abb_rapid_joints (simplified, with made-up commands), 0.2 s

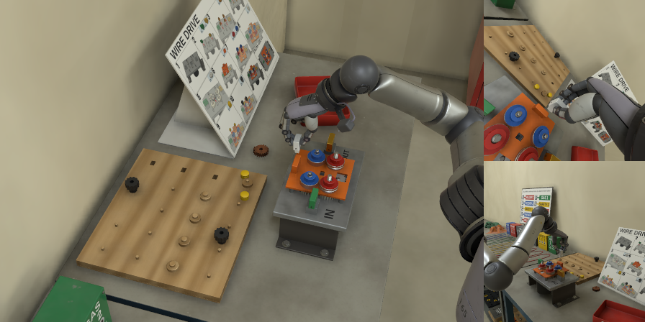R joints 126 120 87 128 -106 -90 27, 316 -438 183, 1 -1 -100, 91 -41 1, 7, tips 13 30 104, 20 50 105, 5 50 105, -8 36 47. Torso joints 694. Base. Camera 553 514 1075, -9 -71 -70, -99 12 1
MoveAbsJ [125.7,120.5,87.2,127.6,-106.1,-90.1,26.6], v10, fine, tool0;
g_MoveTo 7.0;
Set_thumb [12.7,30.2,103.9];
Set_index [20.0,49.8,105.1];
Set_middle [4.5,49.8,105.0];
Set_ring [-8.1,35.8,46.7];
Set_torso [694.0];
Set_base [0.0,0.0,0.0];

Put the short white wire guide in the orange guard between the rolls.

MoveAbsJ [126.6,128.3,92.3,135.7,-102.2,-95.4,25.5], v300, fine, tool0;
g_MoveTo 0.0;
Set_thumb [14.0,45.0,98.1];
Set_index [18.6,41.5,102.3];
Set_middle [4.4,43.0,101.6];
Set_ring [-8.1,35.9,46.6];
Set_base [0.0,-0.1,0.0];
